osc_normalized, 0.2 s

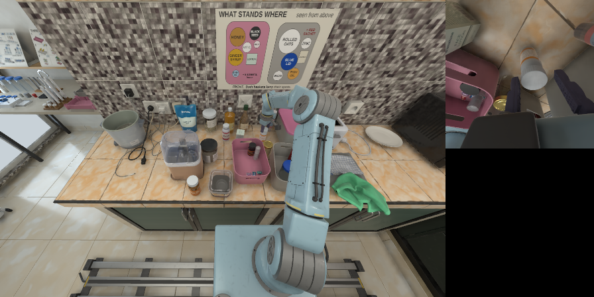R 684 -54 967, 0 0 -100, 70 -72 0, 52. Base. Head 0 49. Camera 19 185 1557, 66 0 -75, 0 -100 0

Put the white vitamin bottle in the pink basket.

[0.011, -0.009, -0.049, 0.000, 0.000, 0.000, -0.44, 0.000, 0.000, 0.000, 0.000, 0.000]
